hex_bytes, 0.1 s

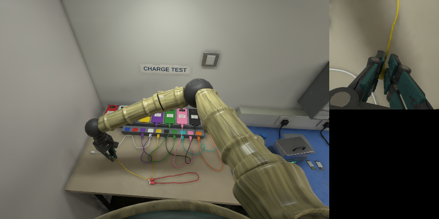R -293 798 442, 10 99 -7, -57 0 -82, 11. Base. Camera 1674, 0 70 71, 100 0 0

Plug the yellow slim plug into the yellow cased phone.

7EE70A7687D17F9990FFD800800800
